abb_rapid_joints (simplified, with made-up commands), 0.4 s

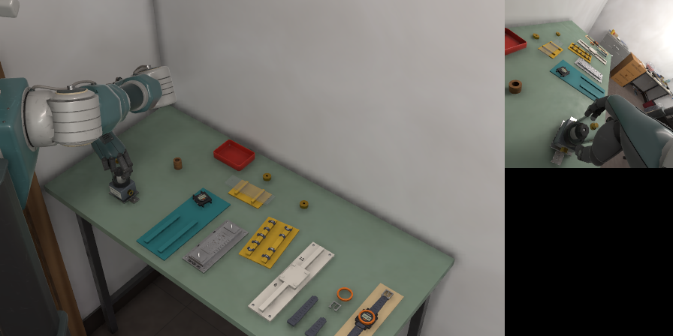R joints 64 25 -102 75 80 -99 -167, 449 -150 904, 0 1 -100, -74 -67 0, 54, tips 15 12 124, 24 81 126, 6 81 125, -10 40 66, -21 39 60. Torso joints 895. Base. Camera -1029 -466 2241, 73 -3 -68, -6 -100 -2
MoveAbsJ [64.0,25.2,-101.7,74.6,80.1,-98.6,-167.0], v10, fine, tool0;
g_MoveTo 53.9;
Set_thumb [14.7,12.0,124.2];
Set_index [24.1,80.9,125.5];
Set_middle [6.4,81.0,124.9];
Set_ring [-10.0,40.3,65.8];
Set_little [-21.0,39.0,59.7];
Set_torso [895.3];
Set_base [0.0,0.0,0.0];

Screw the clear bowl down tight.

MoveAbsJ [63.9,25.2,-101.7,74.5,80.1,-98.5,-167.2], v10, fine, tool0;
g_MoveTo 35.8;
Set_thumb [14.7,22.8,124.2];
Set_index [24.1,71.1,125.5];
Set_middle [6.4,70.8,124.9];
Set_ring [-10.1,39.7,64.9];
Set_little [-21.1,39.0,59.1];
Set_base [0.2,-0.1,0.0];
